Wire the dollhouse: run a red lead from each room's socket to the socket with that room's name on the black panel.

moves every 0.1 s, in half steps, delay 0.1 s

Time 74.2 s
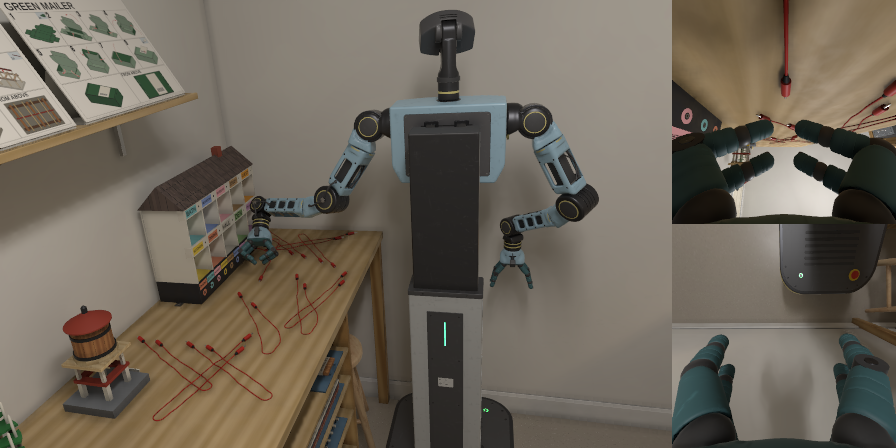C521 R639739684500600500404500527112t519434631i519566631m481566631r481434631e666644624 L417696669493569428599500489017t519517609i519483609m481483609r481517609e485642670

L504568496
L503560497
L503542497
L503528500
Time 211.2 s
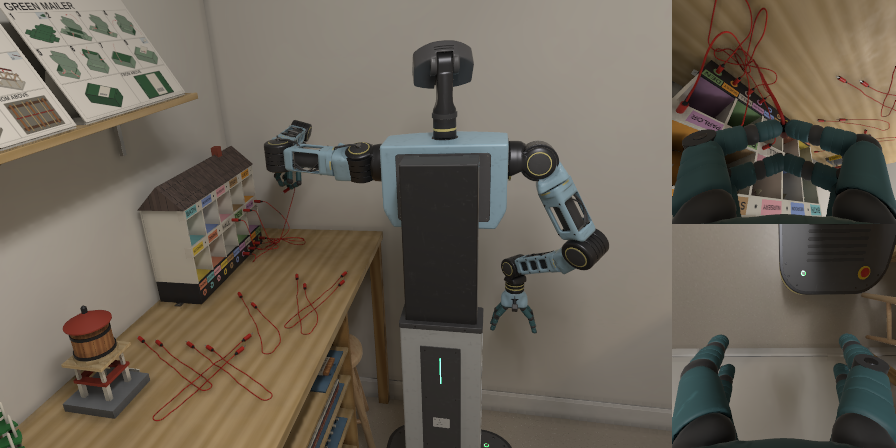C521 R628756641500600500404500527112t519434631i519566631m481566631r481434631e655661581 L441644719464591478552500414002t519509609i519491609m481495607r481505607e449598655

L463422551492546520500e522470532
L465428549494544524500
L466434545494544527500
L467440543495542528500
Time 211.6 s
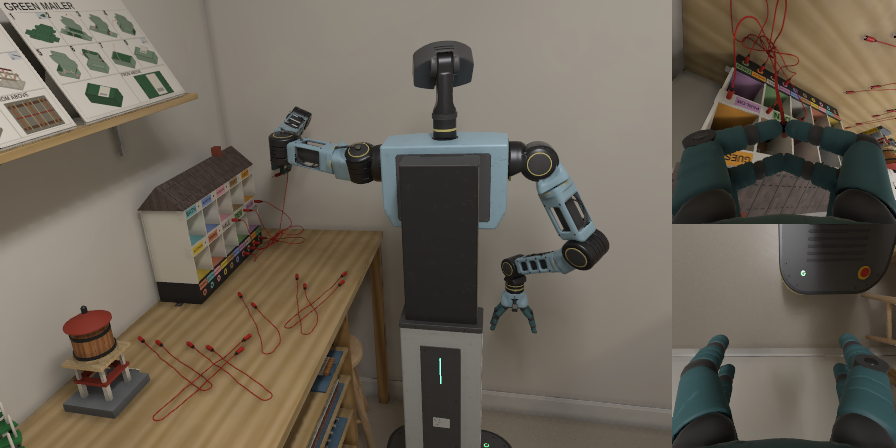C521 R628756641500600500404500527112t519434631i519566631m481566631r481434631e655661581 L434631728450585485528500404002t519509609i519491609m481495607r481505607e453594660

L467446543497542527500
L469450542498544526500
L469458542499544524500
L470466538502546521500
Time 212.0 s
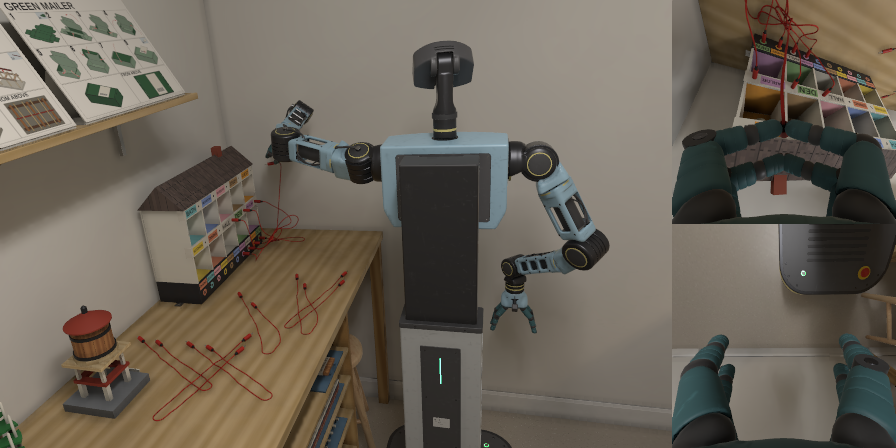C521 R628756641500600500404500527112t519434631i519566631m481566631r481434631e655661581 L428622736436577497504500400002t519509609i519491609m481495607r481505607e454591662

L471474533503542517500
L477482528503538511500
L481490520503530508500
L488494513502522504500
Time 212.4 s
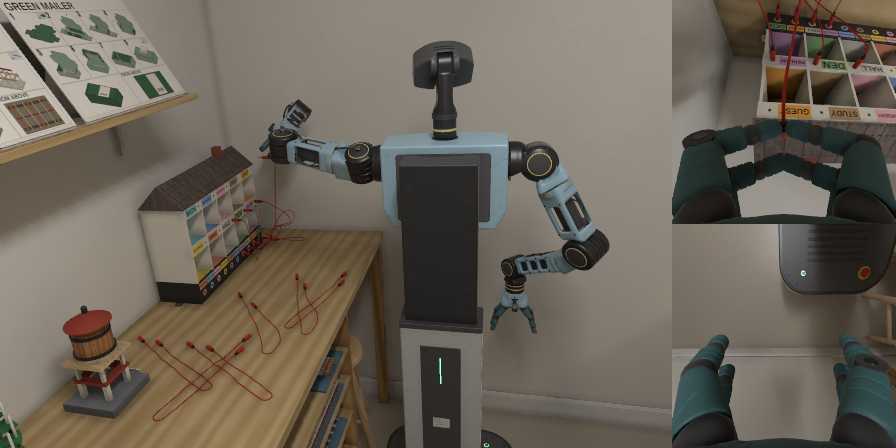C521 R628756641500600500404500527112t519434631i519566631m481566631r481434631e655661581 L423618742431571514480500402002t519509609i519491609m481495607r481505607e453592660

hold
hold
L501498499
L503498497500502500500
hold
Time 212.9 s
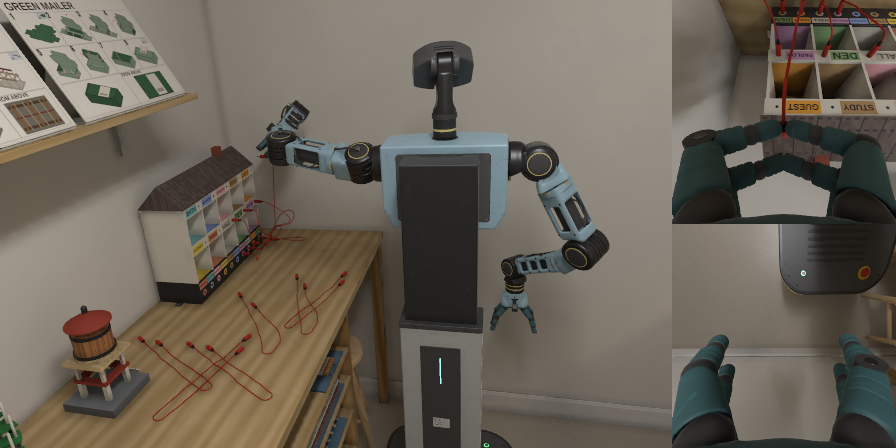C521 R628756641500600500404500527112t519434631i519566631m481566631r481434631e655661581 L421618744431570519473500404002t519509609i519491609m481495607r481505607e452593658

hold
hold
hold
L494520503
L489544509500500497500
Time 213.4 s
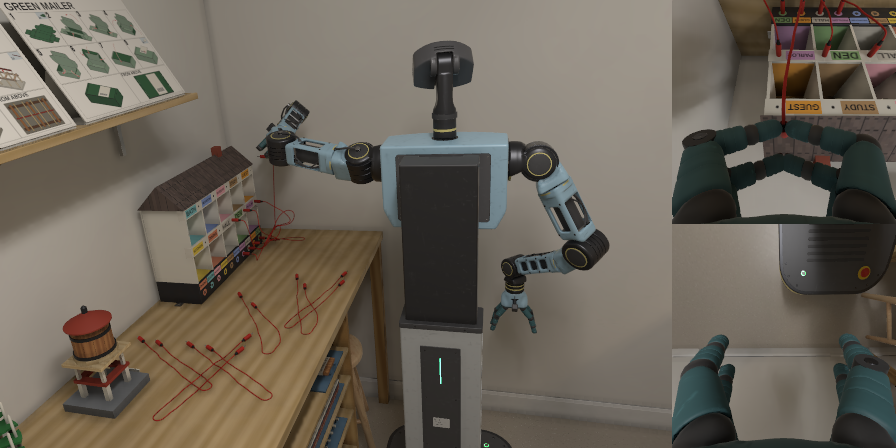C521 R628756641500600500404500527112t519434631i519566631m481566631r481434631e655661581 L421618744431570520473500404002t519509609i519491609m481495607r481505607e451593658

L479560516500502497500
L474560519500502494500
L471550519
L472538515501502496500
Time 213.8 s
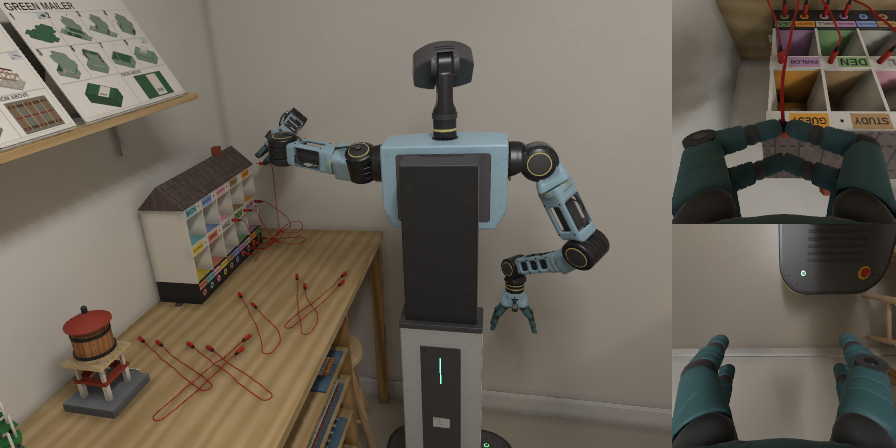C521 R628756641500600500404500527112t519434631i519566631m481566631r481434631e655661581 L418627746432571519472500404002t519508609i519491609m481495607r481505607e452594659

L476524511500502497500
L482514508
L486506503t500486488i500520481m500516485r500484485
L489500500t500489491i500517486m500512489r500488489
